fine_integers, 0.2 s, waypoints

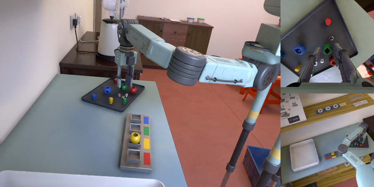R 739 -60 44, -1 0 -100, -71 -70 1, 40. Camera 579 837 440, 8 -90 -44, -98 -14 11
73942,-5983,4360,28921,-12114,-52,3957

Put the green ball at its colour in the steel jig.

73935,-5982,3889,28951,-12192,12,0
